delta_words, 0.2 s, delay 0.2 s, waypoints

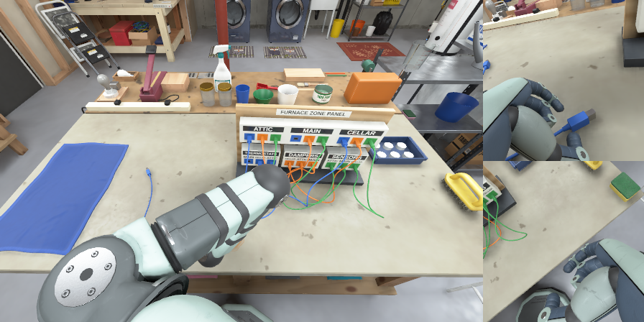R 495 331 102, -78 57 24, 62 72 30, 20, tips 14 17 90, 14 62 92, 5 37 62, -8 34 56. L -97 650 347, 46 83 33, 59 0 -81, 20, tips 14 -17 90, 14 -61 91, 5 -37 63, -8 -34 56. Base. Head 31 49. Camera 678, 0 75 66, 100 0 0

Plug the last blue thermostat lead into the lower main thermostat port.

R right 0 tipaway 0 close 1t500500500i500500500m500500499r500500499 L right 0 tipaway 0 close 1t500500500i500500500m500500499r500500500 B500500499 E499500
